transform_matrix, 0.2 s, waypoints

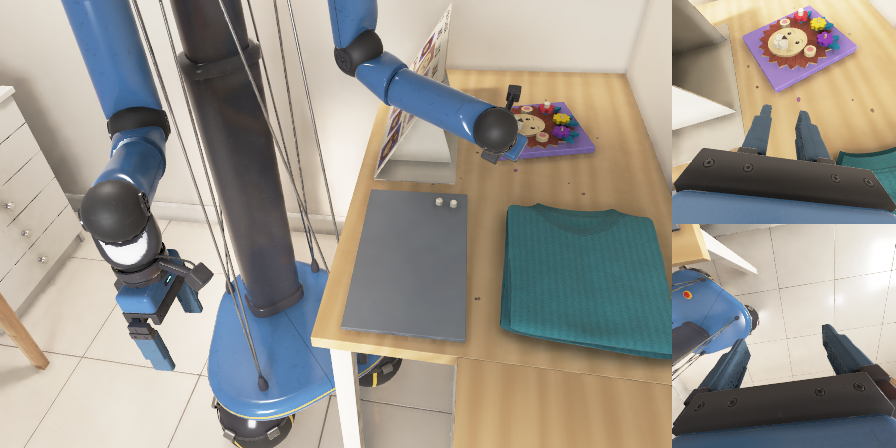R 430 -301 176, 9 4 -100, 76 -64 5, 94. L 295 448 122, -46 60 -65, 88 43 -23, 33. Base. Camera 977 -297 794, -67 33 -67, 50 86 -8
right matrix: 0.638 0.765 0.092 0.430 0.765 -0.643 0.036 -0.301 0.086 0.048 -0.995 0.176; gripper: 0.094
left matrix: -0.139 0.876 -0.462 0.295 0.673 0.426 0.605 0.448 0.726 -0.227 -0.649 0.122; gripper: 0.033
base: 0.000 0.000 0.000

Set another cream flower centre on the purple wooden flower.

right matrix: 0.638 0.765 0.093 0.430 0.765 -0.643 0.037 -0.301 0.088 0.048 -0.995 0.177
left matrix: -0.073 0.971 -0.229 0.292 0.743 0.206 0.636 0.397 0.665 -0.124 -0.737 0.112
